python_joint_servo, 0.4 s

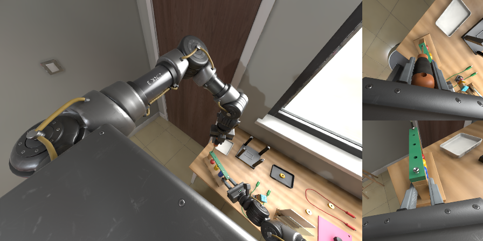R joints 39 31 -116 82 29 -2 -130, 412 -73 73, 43 77 -47, 87 -49 0, 24. L joints 96 4 -126 94 -53 3 23, 495 72 264, 0 0 -100, 40 -92 0, 32. Torso joints 940. Base. Camera 110 44 869, 50 36 -78, 59 -81 0
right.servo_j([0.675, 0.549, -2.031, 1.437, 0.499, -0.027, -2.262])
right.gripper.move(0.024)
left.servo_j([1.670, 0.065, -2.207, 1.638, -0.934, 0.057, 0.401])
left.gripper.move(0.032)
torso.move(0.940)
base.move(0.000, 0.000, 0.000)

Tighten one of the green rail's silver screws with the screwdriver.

right.servo_j([0.675, 0.548, -2.032, 1.434, 0.497, -0.025, -2.261])
right.gripper.move(0.018)
left.servo_j([1.687, 0.043, -2.257, 1.636, -0.882, 0.074, -0.591])
left.gripper.move(0.000)
